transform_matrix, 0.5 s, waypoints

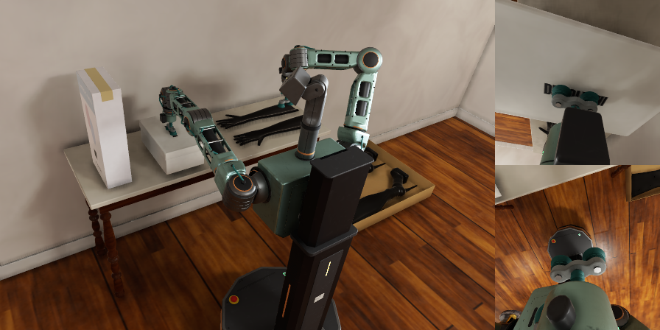R 410 -192 1111, 0 0 -100, 0 -100 0, 40. L 750 194 888, -1 1 -100, 100 0 -1, 0. Camera -766 832 1942, 65 -47 -60, -54 -84 8
right matrix: 1.000 0.000 -0.001 0.410 0.000 -1.000 0.000 -0.192 -0.001 0.000 -1.000 1.111; gripper: 0.040
left matrix: 0.004 1.000 -0.012 0.750 1.000 -0.004 0.008 0.194 0.007 -0.012 -1.000 0.888; gripper: 0.000

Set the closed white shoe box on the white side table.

right matrix: 1.000 0.000 -0.001 0.409 0.000 -1.000 0.000 -0.192 -0.001 0.000 -1.000 1.111
left matrix: 0.005 1.000 -0.006 0.752 1.000 -0.005 0.008 0.193 0.008 -0.006 -1.000 0.890
